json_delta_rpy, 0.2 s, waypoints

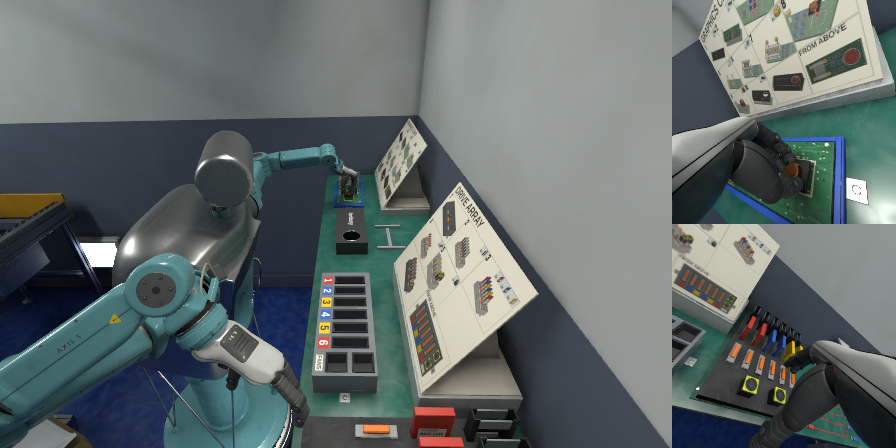R 339 -419 241, 0 0 -100, 94 -35 0, 96, tips 15 -12 123, 21 106 124, 4 106 125. L 459 659 49, 0 0 -100, -70 -71 0, 16, tips 16 -26 124, 24 -58 126, 6 -57 125. Base. Camera 463 -702 701, -4 86 -52, 100 3 -3

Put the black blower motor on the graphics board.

{"right": {"thumb": {"thumb_x": 0.0, "thumb_y": 0.1, "thumb_z": 0.0}, "index": {"index_x": 0.0, "index_y": -0.1, "index_z": 0.0}}, "left": {"position": {"x": 1.0, "y": 0.5, "z": -2.3}, "rotation": {"roll": -0.3, "pitch": -0.1, "yaw": 0.2}, "grip": 0.02, "thumb": {"thumb_x": 1.5, "thumb_y": -12.8, "thumb_z": -3.0}, "index": {"index_x": -1.4, "index_y": 7.6, "index_z": -3.1}, "middle": {"middle_x": 0.4, "middle_y": 5.4, "middle_z": -2.4}}, "base": {"forward": 0.1, "left": 0.1, "turn_left": 0.0}}
